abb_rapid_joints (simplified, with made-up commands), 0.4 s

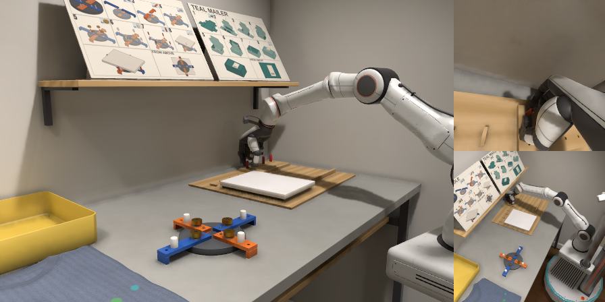R joints -2 49 57 -17 43 6, 896 46 23, 1 8 -100, 98 -18 -1, 9, tips 24 45 154, 25 88 157, 9 61 105, -14 57 94, -30 56 85. Torso joints 368. Base. Camera -278 972 358, 81 -56 -18, -57 -82 0
MoveAbsJ [-2.2,49.0,57.3,-17.2,43.1,6.4], v10, fine, tool0;
g_MoveTo 8.9;
Set_thumb [24.4,44.6,154.5];
Set_index [25.0,88.4,156.7];
Set_middle [9.2,61.3,105.4];
Set_ring [-13.7,57.0,94.1];
Set_little [-30.3,55.5,84.9];
Set_torso [367.7];
Set_base [0.0,0.0,0.0];

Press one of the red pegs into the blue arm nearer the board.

g_MoveTo 0.8;
Set_thumb [24.4,49.6,154.5];
Set_index [26.1,81.8,156.9];
Set_middle [9.0,61.6,105.0];
Set_ring [-13.8,57.5,93.8];
Set_little [-30.0,55.6,85.0];
